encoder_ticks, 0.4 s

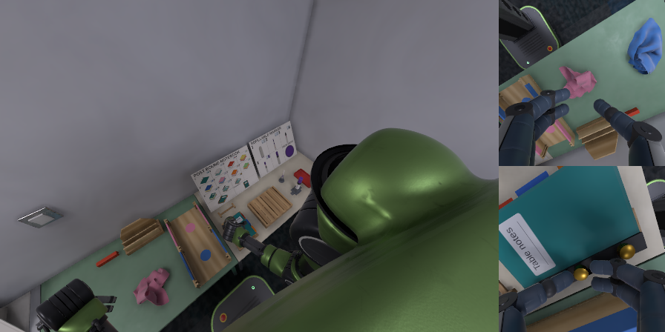R joints -15 -11 82 -35 -44 -122, 408 -178 806, -2 0 -100, -92 39 2, 19, tips 0 -19 129, 12 18 130, -12 18 130. L joints 13 -11 129 -26 -87 -143, 402 341 1085, 0 0 -100, 57 82 0, 32, tips 0 25 145, 12 -24 147, -12 -24 147. Torso joints 813. Base. Head -39 50. Camera 92 -48 1814, 50 -40 -77, -62 -78 0
1876,1923,2976,1651,1549,658,19,0,-19,129,12,18,130,-12,18,130,2191,1925,3516,1755,1062,417,32,0,25,145,12,-24,147,-12,-24,147,813,0,0,2048,1608,2617

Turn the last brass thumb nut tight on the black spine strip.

1921,1903,2992,1811,1668,361,20,0,-18,129,12,18,130,-12,18,130,2191,1925,3516,1754,1062,417,32,0,25,145,12,-24,147,-12,-24,147,813,0,0,2048,1609,2617
